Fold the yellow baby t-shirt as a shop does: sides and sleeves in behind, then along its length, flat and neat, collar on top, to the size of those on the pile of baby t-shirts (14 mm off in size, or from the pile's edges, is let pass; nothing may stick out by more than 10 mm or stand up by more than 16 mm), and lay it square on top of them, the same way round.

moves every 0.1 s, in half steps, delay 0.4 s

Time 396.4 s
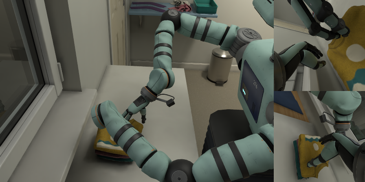C535 R497653415485599498410485458078t512494604i518585605m503584605e536581492 L464656423459588523482517403018t513475604i517446605m503443605e529632343

R506506511493518509500t500498500i500501500m500503500 L495506509t500502500m500502500
R506508509493518509500i500501500m500502500 L495510509498500502500t500501500i500501500m500500501
R503510508495518509500t500498500m500502500 L495512509t500502501i500499500m500501500
R503512508497514509500 L493512507
R503512506497510507500 L493512505
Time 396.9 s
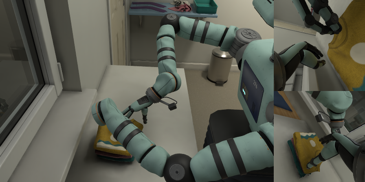C535 R497655418477597495407476474081t513492604i518587605m503587605e536586493 L463658426457588522482515403015t513473604i518447605m503445605e529632347

R502514502 L495512505498500502500
R502514500500502502500 L495512505
R502516500 L496512503
R502516500 L498514502
R502514500e497506494 L498514500
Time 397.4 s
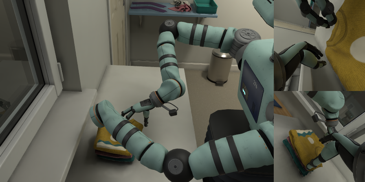C535 R497659419470595495406470485081t513490603i518587605m503589606e535592493 L460663428456588521481514403017t513475605i518446605m503446605e529631351

R500512500 L500510500
R500510500 L502508500
R502508500 L504508499
hold
hold
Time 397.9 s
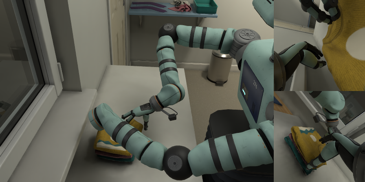C535 R497663419470595495406469485081t513490603i518587605m503589606e534595491 L459667429456587521481514403017t513475605i518446605m503446605e529632353

hold
hold
L502496498
R502498498
L504496497
R502498498
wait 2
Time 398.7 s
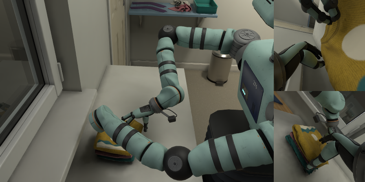C535 R497665419470595495406469485081t513490603i518587605m503589606e534596491 L459668429456587521481513403017t513475605i518446605m503446605e530633354

R500496500t500501501m500499500 L504500499500500498500
R498496500500500502500t500503501i500499500m500498500 L508502499499500494500
R498496498m500497500 L510502496499500492500
R498496498498500502500t500503501i500498500m500498500 L511500496498502490500
R496496499499500504500i500502500m501500500 L512498498498502488500
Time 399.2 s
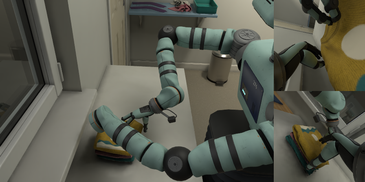C535 R496665419470595495406469485081t513490603i518587605m503589606e534597491 L459669428457588520481513403017t513475605i518446605m503446605e530633353

R494496499t500506501i500499500m500498500 L512496498498502486500
R494496499501500504500t500503500i500500499m500496500 L513494496498502486500
R494496499499498506500t500504500i500498500 L513492496498502488500
R496498499499498506500i500498499m500495500 L511494496498502488500
R496498501499500504500t500502500i500499500m500499500 L512494498498502488500
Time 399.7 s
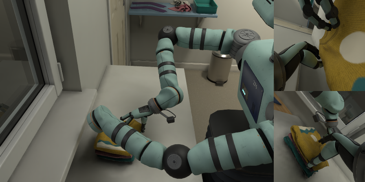C535 R495665419467594495407467486078t513495605i518583606m504586605e534597491 L462670428466592519482514403017t513475605i518446605m503446605e529631355

R496496501499500504500t500501500m500499500 L514494498498502488500
R496496499499500504500t500501500i500499500 L512494498498502488500
R496496499499500504500t500504500i500497500m500498500 L510494498498500490500
R496496499501500504500t500501500i500500499 L510494496498500490500
R498498498501500504500i500499500m500499500 L510496496
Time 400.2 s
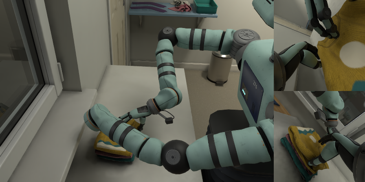C535 R493665419463593494408463485070t513499605i518581606m503582605e534598491 L465669427477596518481514403017t513475605i518446605m503446605e528629356

Rt500504500i500497500m500498500 L508496499499500496500
R502496500t500500499i500497500
Rt500502500i500498500m500499500
Rt500509500i500494500m500496500
Rt499500500i500501500m500498500
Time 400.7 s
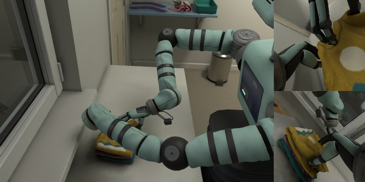C535 R491665418460592494410460485065t513501605i518578605m503580605e534600491 L467669427485597517482514403017t513475605i518446605m503446605e527627357

Rt500498500i500501500
Ri500503500
hold
hold
hold
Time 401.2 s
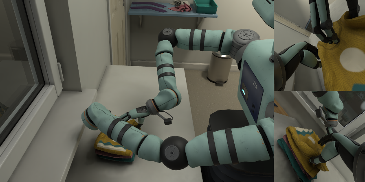C535 R491664418460592494410460485059t513504605i518575606m504576605e534599491 L467669427485597517482514403017t513475605i518446605m503446605e527627358

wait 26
R500500498501498492500t500501500
R498502498503496483500t500505500i500497500m500498500
R498504498506496477500t500501500i500499500m500499500e496466490
R498506498505496473500t500506500i500496500m500497500
R497504496505498471500t500499500i500500499m500499500
R498504498505498471500i500501500
R498504498505498473500i500502500
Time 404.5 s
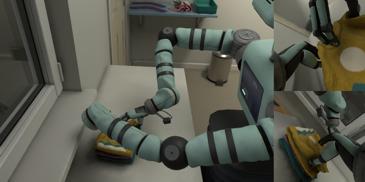C535 R491665418468595495407468483058t513505605i518575606m504576605e534595490 L467669427485597517482514403017t513475605i518446605m503446605e527627358

R498504498506498477500t500498500m500501500
R498502498505498483500
R500500498502500487500t500497500i500502500m500503500
R504498499 L502496500501500504500
R506496501500500498500t500497500i500503500m500504500 L498494500501500508500
